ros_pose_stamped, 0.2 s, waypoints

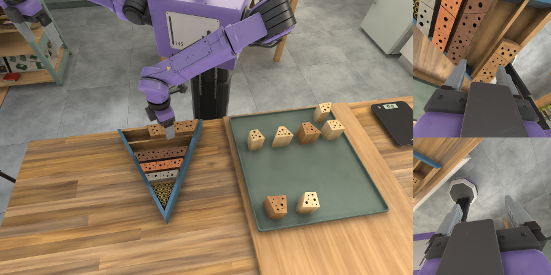R 388 -413 352, 0 0 -100, 0 -100 0, 94. L 460 6 140, 1 -1 -100, -67 -74 0, 66. Base. Camera 875 287 787, -53 -17 -83, -30 95 0
right_pose: {position: {x: 0.3875, y: -0.4133, z: 0.3517}, orientation: {x: -1.000, y: -0.001, z: -0.001, w: 0.001}}
right_gripper: {position: 0.0940}
left_pose: {position: {x: 0.4600, y: 0.0060, z: 0.1401}, orientation: {x: 0.934, y: -0.357, z: 0.005, w: 0.001}}
left_gripper: {position: 0.0661}
base: {forward: 0.0000, left: 0.0000, turn_left: 0.000}

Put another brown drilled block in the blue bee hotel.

right_pose: {position: {x: 0.3880, y: -0.4131, z: 0.3517}, orientation: {x: -1.000, y: -0.001, z: -0.001, w: 0.000}}
left_pose: {position: {x: 0.4809, y: 0.0714, z: 0.1428}, orientation: {x: 0.990, y: -0.142, z: 0.000, w: 0.000}}
base: {forward: 0.0000, left: -0.0001, turn_left: -0.001}
